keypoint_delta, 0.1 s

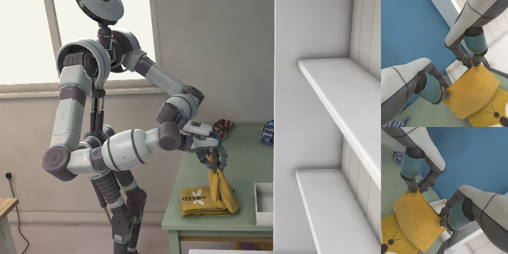R 58 698 1395, 36 93 2, 86 -34 38, 0, tips 20 45 154, 31 63 155, 6 66 155. L 46 695 1524, 35 94 2, -91 34 25, 0, tips 22 -46 153, 30 -67 155, 6 -66 155. Base. Camera 1685, -2 35 94, 100 7 0

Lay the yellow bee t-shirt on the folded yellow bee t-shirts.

R480517498505498502504497502t505534486i497478490m501489494 L480516498509497500501500502t503468486i499520491m501511494 B500500500
